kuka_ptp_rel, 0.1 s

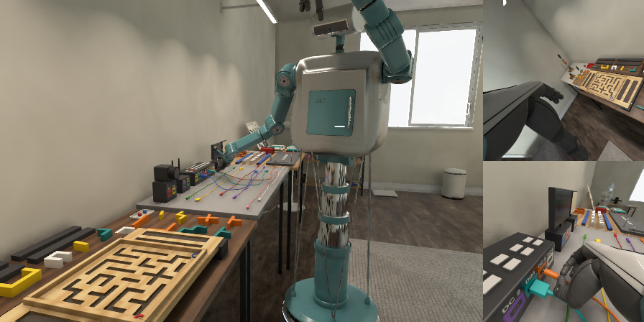R joints -29 23 45 64 -15 -54 146, -36 -745 32, 19 -54 -82, -94 -33 0, 0, tips 18 36 107, 19 53 108, 6 43 74. L joints 107 2 -36 55 37 -113 30, 559 99 687, 0 0 -100, -100 0 0, 96, tips 15 12 123, 21 -106 124, 4 -106 125. Torso joints 469. Base. Camera 1432 473 436, -80 -57 -18, -58 82 0

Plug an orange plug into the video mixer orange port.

; hold
